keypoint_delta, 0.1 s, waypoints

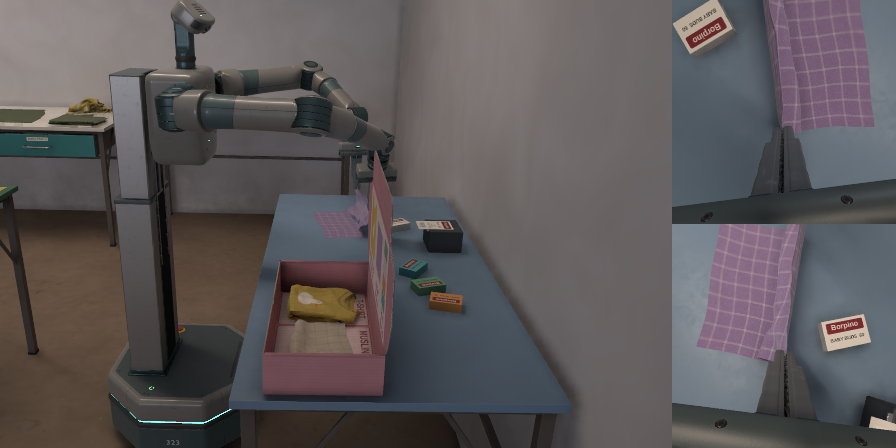R 139 640 1930, -5 94 34, 98 -2 18, 2. L 95 640 2174, 4 100 -9, -98 2 -18, 2. Base. Camera 752, 1 34 94, 100 -3 0

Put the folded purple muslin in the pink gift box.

R469498497532501504522497502 L468499496532499507522495505 B500501500
